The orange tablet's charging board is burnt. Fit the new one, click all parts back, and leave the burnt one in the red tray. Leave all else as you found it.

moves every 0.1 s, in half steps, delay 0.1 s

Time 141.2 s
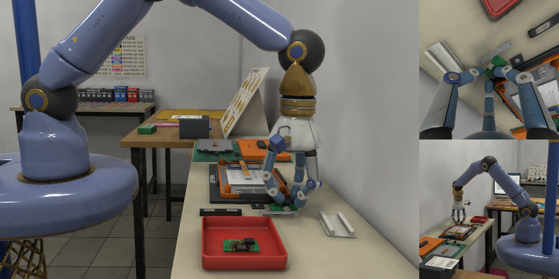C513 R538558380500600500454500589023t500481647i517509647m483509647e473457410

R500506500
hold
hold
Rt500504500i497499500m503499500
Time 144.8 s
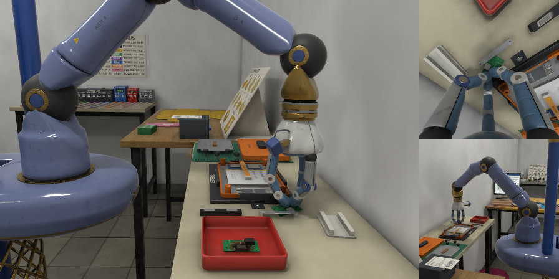C513 R539559380500600500465500594002t500497644i512502646m488504647e474458411

R511500499500532500500
R511500497500534500500t500501500i491500497m510497495
R513500498500534500500
R515500499500534500500
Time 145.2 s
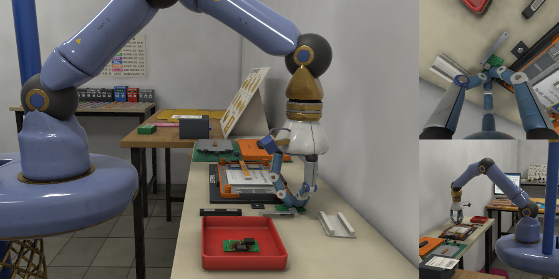C513 R541559379500600500486500599002t500497644i512502646m488504647e476460412

R517500499501530498500t500502499i490499496m511497495
R521502501501520498500
R522502503
R522504503500502500500i489499496m511496494
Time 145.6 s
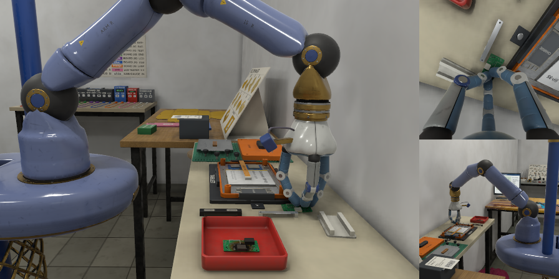C513 R545559379500600500508500600002t500497644i512502646m488504647e479463413

R520504502m512496494
R514506502t500503498i488498495
R506508502t500504498m514495493
Ri487498495
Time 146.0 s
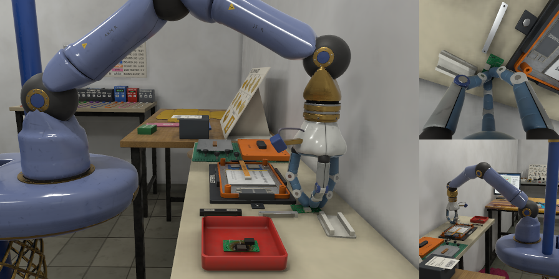C513 R549560380500600500508500600002t500497644i511501646m488504647e481466412

hold
Rm514495492
hold
hold
R500500500
